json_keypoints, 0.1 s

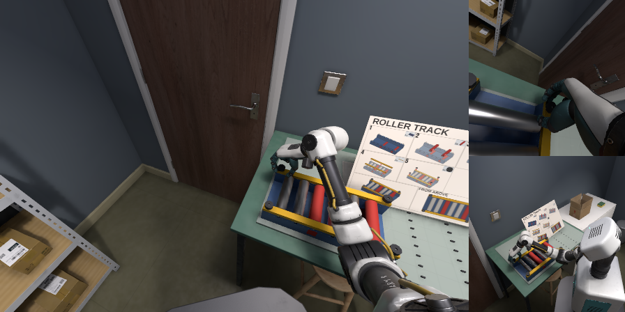R 502 -292 97, 0 1 -100, 76 65 0, 34, tips 16 23 124, 24 70 125, 7 74 126, -10 40 66, -22 39 59. Base. Camera 70 -20 654, 69 -14 -71, -20 -98 0
{"arm": {"points": [502.3, -293.2, 217.4, 481.8, -310.0, 97.3, 522.7, -274.7, 97.5], "thumb": [16.1, 23.1, 124.5], "index": [23.7, 70.5, 125.4], "middle": [7.4, 73.9, 125.8], "ring": [-9.8, 40.1, 65.9], "little": [-21.8, 38.8, 59.2]}, "base": [0.0, 0.0, 0.000]}

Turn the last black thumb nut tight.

{"arm": {"points": [528.2, -321.0, 218.3, 508.3, -337.6, 98.3, 547.7, -303.9, 98.3], "thumb": [15.6, 23.2, 124.5], "index": [23.1, 69.7, 125.0], "middle": [6.4, 70.5, 125.1], "ring": [-9.9, 40.3, 65.8], "little": [-21.6, 38.8, 59.2]}, "base": [0.0, 0.1, 0.001]}
